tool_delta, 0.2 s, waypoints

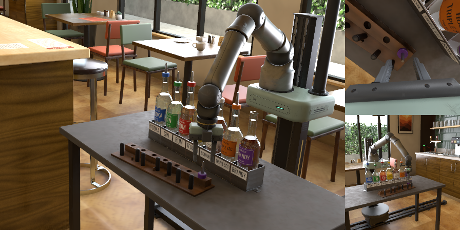R 147 642 1449, 0 100 0, 100 0 2, 47. Base. Camera 749, 2 32 95, 100 -6 0

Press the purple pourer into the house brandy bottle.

R500501526 B500500500
